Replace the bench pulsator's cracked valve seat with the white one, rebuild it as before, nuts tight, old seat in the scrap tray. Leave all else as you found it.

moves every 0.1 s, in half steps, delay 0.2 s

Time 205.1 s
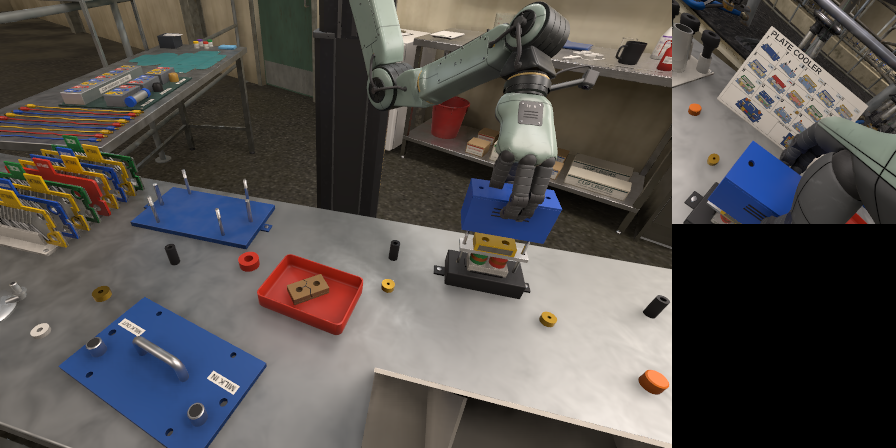C538 R578579369500600500474500403053t520517649i530590650m509589650r486551567e537560463

hold
hold
hold
R497528500502500499500
R497556500
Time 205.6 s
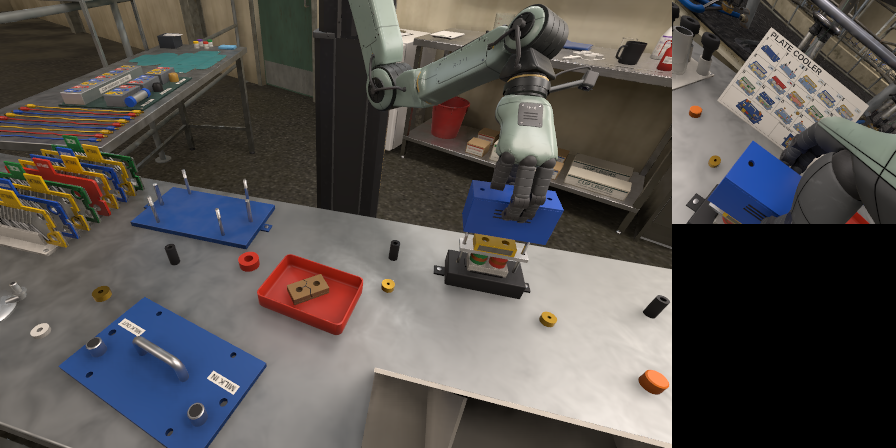C538 R577579369501600499474499403053t520517649i530590650m509589650r486551567e537560464

R498556501
R500538500
R500526500t499512499i500494499m499494499
R500520500
R500516500
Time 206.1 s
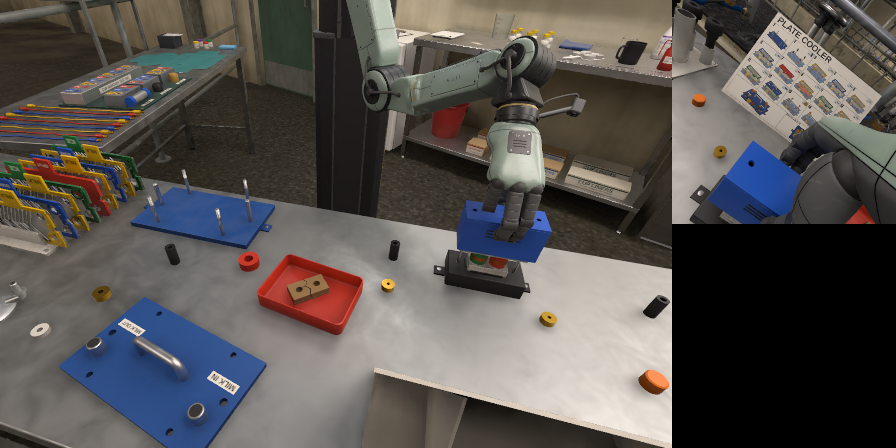C538 R577591369501600500474500403053t519517649i531590650m508589650r486551567e534562467

R500518500
R500518500
R500520500
R498526501
R498532501
